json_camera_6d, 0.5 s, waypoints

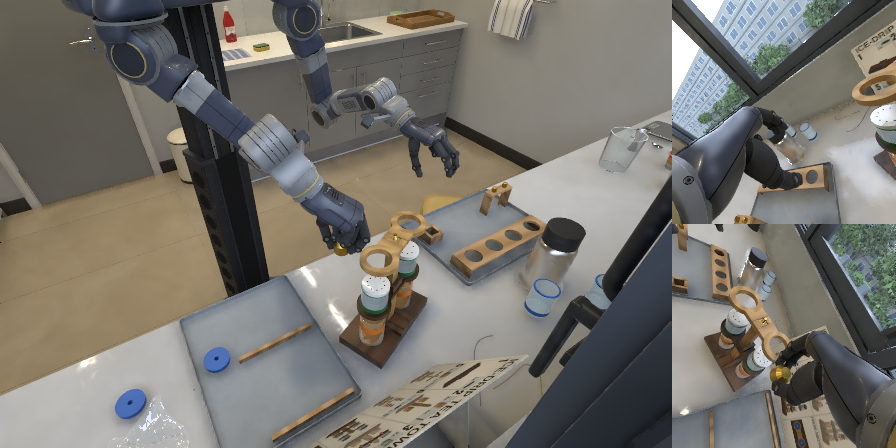R 12 37 694, 0 77 64, 99 9 -11, 21, tips 15 27 124, 24 63 125, 6 64 125, -10 43 56, -22 42 51. L 242 -129 910, 33 87 36, -67 -5 74, 72, tips 15 -3 125, 24 -90 125, 6 -90 125, -10 -40 66, -22 -39 59. Base. Camera 800, -1 -77 -64
{"right": {"position": [0.012, 0.037, 0.694], "rotation": [0.140, -0.633, 0.761, 0.990, 0.086, -0.111], "gripper": 0.021, "thumb": [0.015, 0.027, 0.124], "index": [0.024, 0.063, 0.125], "middle": [0.006, 0.064, 0.125], "ring": [-0.010, 0.043, 0.056], "little": [-0.022, 0.042, 0.051]}, "left": {"position": [0.242, -0.129, 0.910], "rotation": [-0.665, 0.485, -0.568, -0.671, -0.054, 0.740], "gripper": 0.072, "thumb": [0.015, -0.003, 0.125], "index": [0.024, -0.090, 0.125], "middle": [0.006, -0.090, 0.125], "ring": [-0.010, -0.040, 0.066], "little": [-0.022, -0.039, 0.059]}, "base": [0.000, 0.000, 0.000]}

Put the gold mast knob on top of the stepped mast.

{"right": {"position": [0.118, -0.003, 0.734], "rotation": [-0.133, -0.631, 0.765, 0.991, -0.092, 0.096], "gripper": 0.006, "thumb": [0.017, 0.049, 0.117], "index": [0.022, 0.053, 0.123], "middle": [0.006, 0.053, 0.121], "ring": [-0.010, 0.043, 0.056], "little": [-0.022, 0.042, 0.051]}, "left": {"position": [0.243, -0.129, 0.911], "rotation": [-0.666, 0.485, -0.567, -0.670, -0.054, 0.740], "gripper": 0.073, "thumb": [0.015, -0.002, 0.125], "index": [0.024, -0.091, 0.125], "middle": [0.006, -0.090, 0.125], "ring": [-0.010, -0.040, 0.066], "little": [-0.022, -0.039, 0.059]}, "base": [0.000, 0.000, 0.000]}
